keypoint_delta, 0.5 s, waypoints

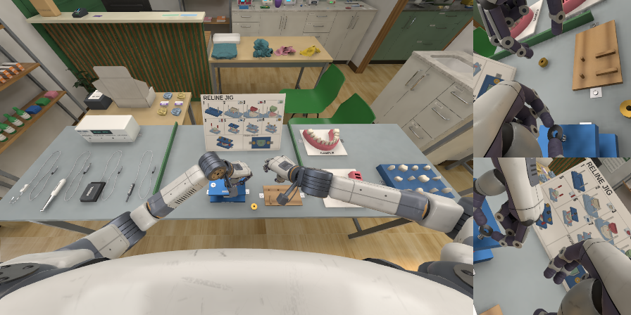R 146 565 320, -1 97 25, -59 -20 78, 39, tips 15 20 124, 23 73 125, 6 74 125, -10 40 66, -21 39 60. L 20 620 311, 0 100 0, -86 0 -51, 7, tips 18 -31 107, 18 -61 109, 7 -44 65, -10 -41 58, -22 -41 52. Base. Head 0 54. Camera 713, 0 81 58, 100 0 0

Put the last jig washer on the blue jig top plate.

R500500500502501496497499503t500500500i500500500m500500500r500500500l500500500 L499509501506500504494500497t499497498i501505498m500500500r500500501l500500500 B500500500
